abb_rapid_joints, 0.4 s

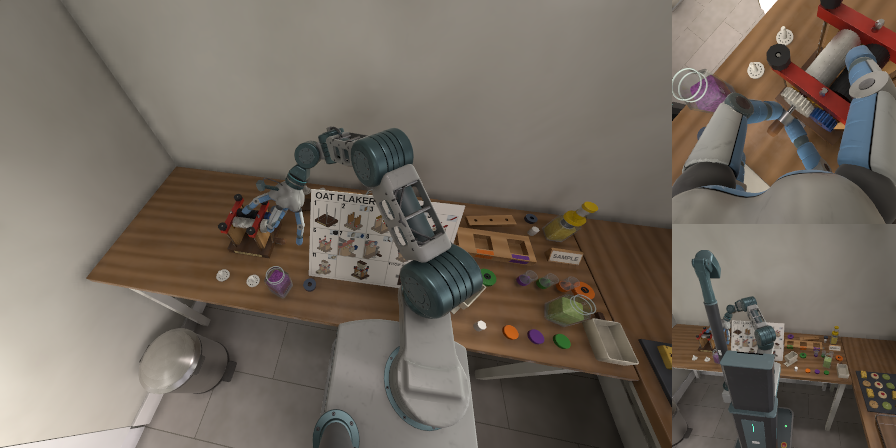R joints -3 -36 52 74 -59 43 92, 411 453 124, -48 42 -77, 85 0 -52, 12, tips 0 -16 156, 98 0 155, 0 15 156, -98 0 155. Torso joints 585. Base. Head 10 55. Camera 11 176 767, 56 10 -82, 17 -98 0
MoveAbsJ [-3.0,-36.3,52.5,74.4,-58.7,43.1,91.8], vmax, fine, tool0;
g_MoveTo 11.6;
Set_thumb [0.0,-15.7,155.7];
Set_index [97.7,0.0,155.3];
Set_middle [0.0,15.0,155.6];
Set_ring [-98.0,0.0,155.3];
Set_torso [585.4];
Set_base [0.0,0.0,0.0];
Set_head [10.0,55.0];

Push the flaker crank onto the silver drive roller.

MoveAbsJ [-3.5,-36.0,52.7,74.0,-58.7,43.1,92.1], vmax, fine, tool0;
g_MoveTo 0.0;
Set_thumb [0.0,7.2,141.6];
Set_index [97.8,0.0,155.2];
Set_middle [0.0,-19.8,128.8];
Set_ring [-98.7,0.0,155.2];
Set_base [0.1,0.0,0.0];
